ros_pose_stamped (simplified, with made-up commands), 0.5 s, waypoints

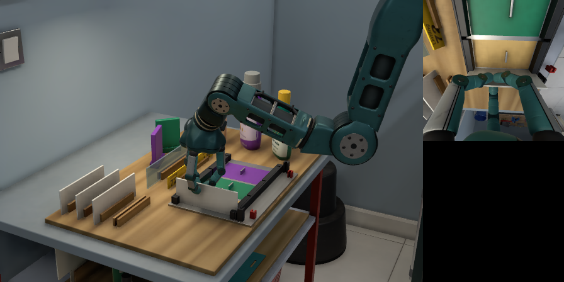R 443 -127 928, 7 3 -100, -50 87 -1, 3, tips 0 -9 149, 7 4 149, -11 6 150. Base. Camera 490 1038 1519, -6 -92 -38, -100 6 0
pose: {position: {x: 0.4427, y: -0.1271, z: 0.9277}, orientation: {x: -0.259, y: 0.965, z: 0.007, w: 0.037}}
gripper: {position: 0.0033}
thumb: {thumb_x: 0.0000, thumb_y: -0.0092, thumb_z: 0.1488}
index: {index_x: 0.0068, index_y: 0.0039, index_z: 0.1486}
middle: {middle_x: -0.0110, middle_y: 0.0064, middle_z: 0.1499}
base: {forward: 0.0000, left: 0.0000, turn_left: 0.000}

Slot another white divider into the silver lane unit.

pose: {position: {x: 0.4424, y: -0.1270, z: 0.9279}, orientation: {x: -0.259, y: 0.965, z: 0.003, w: 0.041}}
gripper: {position: 0.0237}
thumb: {thumb_x: 0.0000, thumb_y: -0.0203, thumb_z: 0.1528}
index: {index_x: 0.0175, index_y: 0.0098, index_z: 0.1525}
middle: {middle_x: -0.0180, middle_y: 0.0109, middle_z: 0.1531}
base: {forward: 0.0004, left: 0.0000, turn_left: 0.000}
